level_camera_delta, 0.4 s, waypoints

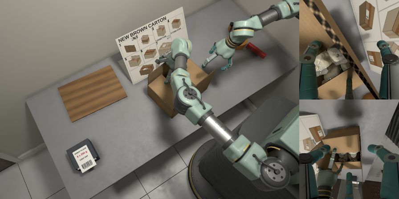R 310 989 635, -29 96 -2, 2 -2 -100, 103, tips 0 -60 147, 52 30 147, -51 30 147. L 114 1101 661, -11 99 13, -64 -17 75, 142, tips 0 82 147, 71 -41 146, -71 -40 147. Base. Camera 1252, 0 92 40, 100 0 0

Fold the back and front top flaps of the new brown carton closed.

R507502429520528506501t500500500i500500500m500500500 L501502499500500500500t500500500i496500501m501498500 B500500500
